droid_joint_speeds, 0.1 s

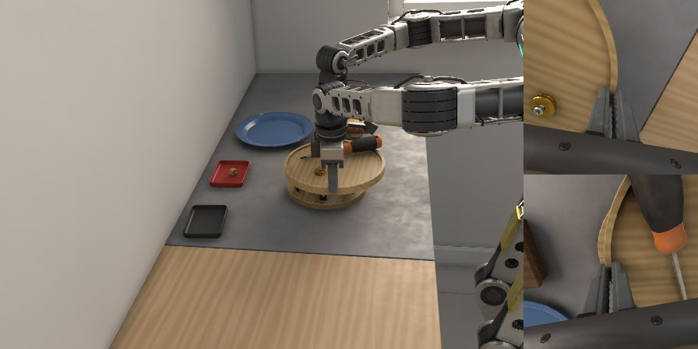R joints 81 12 -84 67 -99 90 -134, 523 -39 964, 0 0 -100, -16 99 0, 6. L joints 100 38 -112 90 -82 75 -121, 489 190 966, -1 0 -100, -16 99 0, 6. Torso joints 462. Base. Camera 295 1351 1686, 25 -83 -50, -96 -25 -7

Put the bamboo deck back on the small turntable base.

[-0.05, 0.10, -0.02, -0.25, -0.02, -0.10, -0.34, 1.00, -0.18, -0.40, 0.05, -0.45, 0.02, -0.05, -0.03, 1.00, 0.000, 0.000, 0.000, 0.00]
